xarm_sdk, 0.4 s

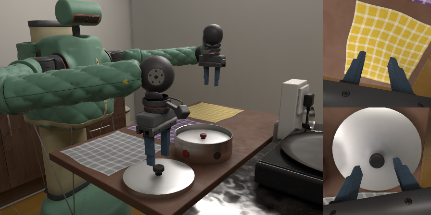R 831 -431 846, 0 0 -100, 0 -100 0, 55. L 720 169 932, 0 0 -100, -99 14 0, 40. Base. Camera 1189 -959 1146, -53 81 -26, 84 54 -2
right.set_servo_cartesian([830.5, -430.9, 846.1, 180.0, -0.2, -0.1])
right.set_gripper_position(423)
left.set_servo_cartesian([719.5, 169.4, 931.5, 179.9, 0.0, -98.3])
left.set_gripper_position(307)
base.move(0.0, 0.0, 0.0)

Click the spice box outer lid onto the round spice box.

right.set_servo_cartesian([830.5, -430.6, 818.5, 180.1, 0.4, -0.1])
left.set_servo_cartesian([719.7, 169.4, 931.5, 179.9, 0.0, -98.2])
